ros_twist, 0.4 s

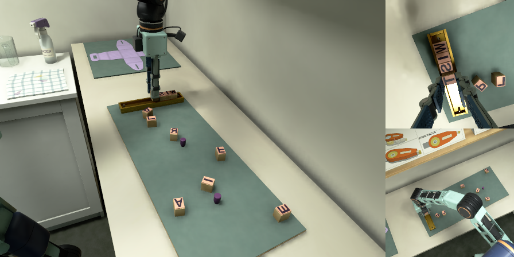R 416 421 65, -2 -2 -100, 29 -96 1, 25. Base. Camera 432 -331 476, 12 79 -60, 99 -12 5

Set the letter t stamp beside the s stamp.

twist: {linear: {x: 0.005, y: 0.002, z: -0.025}, angular: {x: 0.00, y: 0.00, z: 0.00}}
gripper: {position: 0.002}
cmd_vel: {linear: {x: 0.000, y: 0.000}, angular: {z: 0.000}}
